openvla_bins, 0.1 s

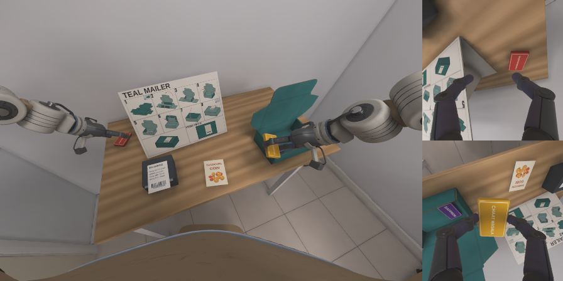R 216 21 483, -40 24 89, -92 -13 -37, 49, tips 0 -32 146, 0 33 146. L -392 -17 589, 17 18 97, -98 -6 19, 72, tips 0 45 146, 0 -44 147. Base. Head 0 52. Camera 1435, 0 -62 -79

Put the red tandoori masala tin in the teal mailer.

128 128 128 128 128 128 69 128 128 128 128 128 128 114 125 136 130 124 131 146 128 128 128 128 128 128 128 128 128 128 128
